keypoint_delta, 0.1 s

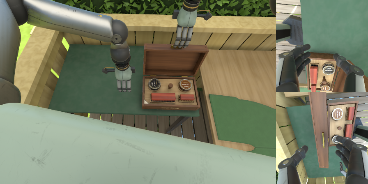R 200 470 522, 0 100 -1, -3 -1 -100, 78, tips 0 -49 145, 23 47 147, 0 47 147, -23 47 147. L -65 622 358, 1 100 0, 3 0 100, 63, tips 0 41 144, 23 -40 146, 0 -40 146, -23 -40 147. Base. Head 12 64. Camera 796, 0 90 44, 100 0 0

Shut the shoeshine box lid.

R500509499t500500500i500500500m500500500r500500500 L500500500500500504500500495t500500500i500500500m500500500r500500500 B500500500 E501500
